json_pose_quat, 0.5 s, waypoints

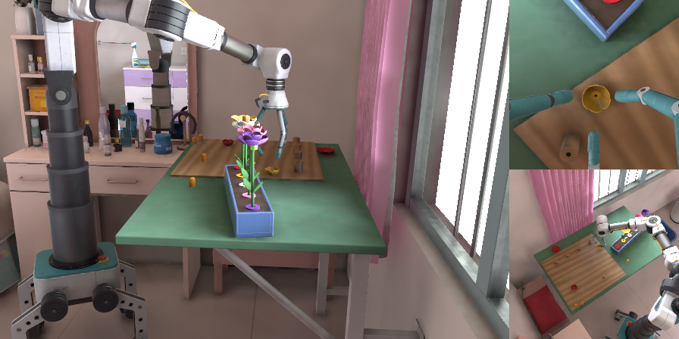R 626 -413 866, -1 0 -100, -2 100 0, 59, tips 0 -36 200, 31 18 200, -31 18 199. Base. Camera 22 -1792 1253, 35 89 -28, 93 -36 2
{"arm": {"position": [0.626, -0.413, 0.866], "rotation": [0.004, 0.010, -1.000, -0.001], "gripper": 0.059, "thumb": [0.000, -0.036, 0.200], "index": [0.031, 0.018, 0.200], "middle": [-0.031, 0.018, 0.199]}, "base": [0.000, 0.000, 0.000]}

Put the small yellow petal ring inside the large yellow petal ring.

{"arm": {"position": [0.626, -0.408, 0.826], "rotation": [-0.003, 0.025, -1.000, 0.000], "gripper": 0.060, "thumb": [0.000, -0.035, 0.200], "index": [0.030, 0.017, 0.200], "middle": [-0.030, 0.018, 0.199]}}
